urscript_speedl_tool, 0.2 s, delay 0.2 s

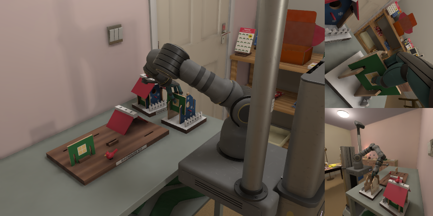R 40 564 1207, 17 98 -7, 63 -5 78, 1, tips 11 33 105, 17 47 105, 2 47 103. Base. Camera 688, -1 45 90, 100 3 0

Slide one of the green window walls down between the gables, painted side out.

speedl(in_tool([0.003, -0.004, 0.020, 0.00, 0.00, 0.00]), a=5)
rq_move(255)
set_thumb([0.000, 0.000, 0.000])
set_index([0.000, 0.000, 0.000])
set_middle([0.000, 0.000, 0.000])
set_base([0.000, 0.000, 0.00])
